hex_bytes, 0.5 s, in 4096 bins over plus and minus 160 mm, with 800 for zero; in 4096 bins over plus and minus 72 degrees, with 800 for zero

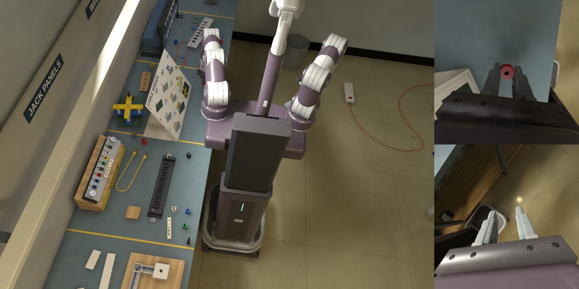R 466 1360 1230, -33 87 38, 76 1 65, 36. L 20 1509 1494, 0 100 1, 89 1 -46, 26. Base. Camera 1553, 5 82 57, 100 -6 0

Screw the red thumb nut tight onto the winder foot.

8008008008008008009D852E67B39B7FE80E744D39800800800
